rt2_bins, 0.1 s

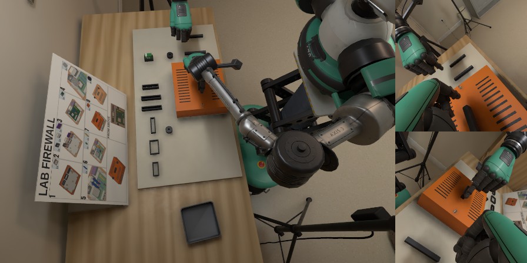R 476 -237 110, 1 -1 -100, -1 100 -1, 0, tips 22 44 81, 17 48 125, 6 43 75, -10 40 66, -22 39 60. L 447 -52 116, 0 0 -100, -1 100 0, 62, tips 15 6 124, 15 -97 126, 6 -44 75, -10 -41 66, -22 -39 60. Base. Camera 545 455 850, -8 -38 -92, -99 13 4

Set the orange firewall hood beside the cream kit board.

0 128 128 128 128 128 128 255 128 128 128 128 128 128 128 128 128 128 128 128 128 128 128 128 128 124 128 128 128 117 128 125 130 128 131 130 127 128 127 128 128 128 128 128 127 128 128 128
